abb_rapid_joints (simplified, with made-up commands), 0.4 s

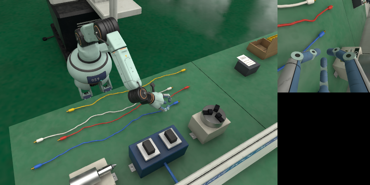R joints -6 43 83 -116 -57 112, 567 253 83, 4 77 -64, 85 31 43, 19, tips 0 -18 147, 15 9 147, -15 9 147. Torso joints 263. Base. Camera 1093 -252 951, -58 34 -74, 48 88 3
MoveAbsJ [-5.9,43.1,83.4,-116.5,-57.1,112.5], v10, fine, tool0;
g_MoveTo 18.8;
Set_thumb [0.0,-17.5,146.6];
Set_index [14.9,8.8,146.6];
Set_middle [-15.0,8.8,146.6];
Set_torso [263.1];
Set_base [0.0,0.0,0.0];

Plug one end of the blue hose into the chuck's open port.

MoveAbsJ [-5.8,44.6,82.2,-118.5,-59.1,114.2], v40, fine, tool0;
g_MoveTo 19.5;
Set_thumb [0.0,-17.7,147.0];
Set_index [15.4,8.4,147.1];
Set_middle [-15.4,8.4,147.1];
Set_base [0.0,-0.2,0.0];
